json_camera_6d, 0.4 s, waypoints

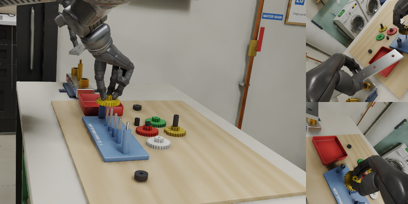R -110 -20 936, -12 94 31, 64 -17 75, 9, tips 16 33 124, 25 58 125, 6 58 125, -11 43 56, -22 42 51. L -213 -176 1151, -10 96 28, -99 -10 -4, 23, tips 15 -28 124, 24 -65 126, 6 -66 125, -10 -43 56, -22 -42 51. Base. Camera 355, 10 -96 -28
{"right": {"position": [-0.110, -0.020, 0.936], "rotation": [-0.761, -0.292, 0.579, 0.637, -0.169, 0.753], "gripper": 0.009, "thumb": [0.016, 0.033, 0.124], "index": [0.025, 0.058, 0.125], "middle": [0.006, 0.058, 0.125], "ring": [-0.011, 0.043, 0.056], "little": [-0.022, 0.042, 0.051]}, "left": {"position": [-0.213, -0.176, 1.151], "rotation": [0.011, 0.280, -0.960, -0.994, -0.097, -0.040], "gripper": 0.023, "thumb": [0.015, -0.028, 0.124], "index": [0.024, -0.065, 0.126], "middle": [0.006, -0.066, 0.125], "ring": [-0.010, -0.043, 0.056], "little": [-0.022, -0.042, 0.051]}, "base": [0.000, 0.000, 0.000]}

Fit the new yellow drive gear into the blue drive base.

{"right": {"position": [-0.110, -0.014, 0.939], "rotation": [-0.762, -0.290, 0.579, 0.636, -0.169, 0.753], "gripper": 0.000, "thumb": [0.016, 0.048, 0.119], "index": [0.022, 0.049, 0.123], "middle": [0.006, 0.052, 0.123], "ring": [-0.010, 0.042, 0.056], "little": [-0.021, 0.041, 0.051]}, "left": {"position": [-0.214, -0.176, 1.152], "rotation": [0.011, 0.279, -0.960, -0.995, -0.097, -0.040], "gripper": 0.008, "thumb": [0.017, -0.048, 0.118], "index": [0.022, -0.053, 0.122], "middle": [0.006, -0.057, 0.121], "ring": [-0.011, -0.044, 0.056], "little": [-0.022, -0.042, 0.051]}, "base": [0.000, 0.000, 0.000]}
